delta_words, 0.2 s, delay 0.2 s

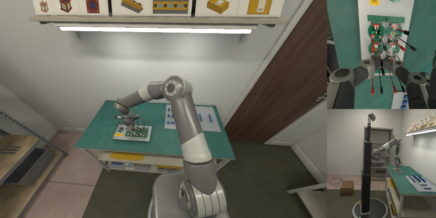R -256 746 524, 1 99 11, 7 -11 99, 0, tips 0 -13 175, 30 108 171, 0 10 178, -30 94 177. Base. Head -7 46. Camera 896, 0 72 70, 100 0 0

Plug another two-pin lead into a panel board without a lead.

R down 4 near 5t500510495i500500500m500483492r500500500 B500500500
